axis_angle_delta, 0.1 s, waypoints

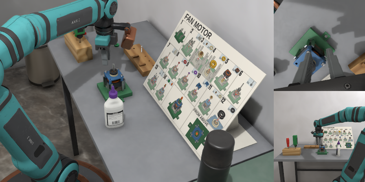R 402 126 128, 0 0 -100, 76 65 0, 28. Camera -248 -828 889, 50 60 -62, 77 -64 0

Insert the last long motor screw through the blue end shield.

position: 8.5 6.8 0.6; rotation: -0.01 0.00 -1.00 16.8
